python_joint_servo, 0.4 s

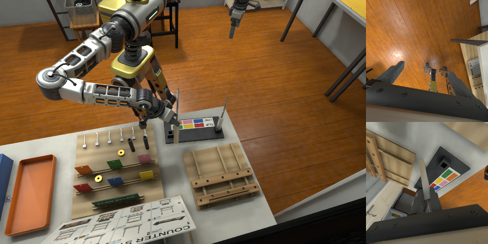R joints 68 97 -84 125 86 -43 132, 382 -339 147, 45 30 -84, -88 30 -36, 15. L joints 91 57 -77 101 -87 103 -136, 444 278 253, 0 0 -100, 0 -100 0, 110. Torso joints 436. Base. Camera 599 -798 898, -21 53 -83, 91 41 3
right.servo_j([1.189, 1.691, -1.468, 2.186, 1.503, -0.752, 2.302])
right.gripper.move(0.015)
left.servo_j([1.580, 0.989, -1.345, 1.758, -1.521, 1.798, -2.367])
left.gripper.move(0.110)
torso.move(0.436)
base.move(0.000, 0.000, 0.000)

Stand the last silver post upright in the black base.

right.servo_j([1.237, 1.894, -1.674, 2.297, 1.566, -0.422, 2.688])
right.gripper.move(0.000)
left.servo_j([1.577, 0.990, -1.346, 1.758, -1.523, 1.795, -2.367])
torso.move(0.437)
